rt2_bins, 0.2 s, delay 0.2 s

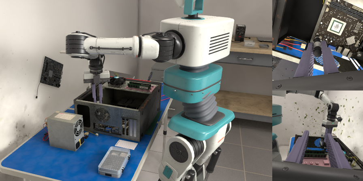R 448 -223 353, -23 97 1, 97 23 0, 42. L 442 242 159, -1 0 -100, -60 -80 1, 17. Base. Camera -555 1032 739, 63 -68 -38, -73 -68 1

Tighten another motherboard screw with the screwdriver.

0 128 128 128 128 128 128 171 128 128 127 128 129 211 255 128 128 128
